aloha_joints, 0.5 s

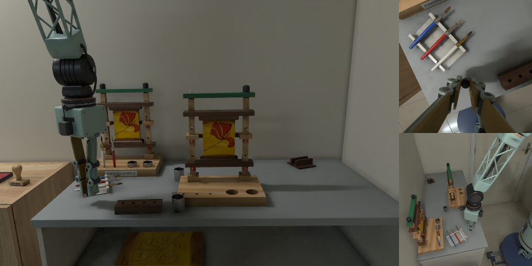R joints -36 29 127 0 24 26, 507 347 58, 1 0 -100, 19 -98 0, 20. Torso joints 31. Base. Camera 133 -440 402, 72 65 -23, 67 -74 -2
[-0.631, 0.502, 2.213, -0.008, 0.420, 0.445, 0.12, 0.031, 0.000, 0.000, 0.000]

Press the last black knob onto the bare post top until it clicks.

[-0.517, 0.394, 2.107, 0.000, 0.636, 0.323, 0.06, 0.031, 0.000, 0.000, 0.000]
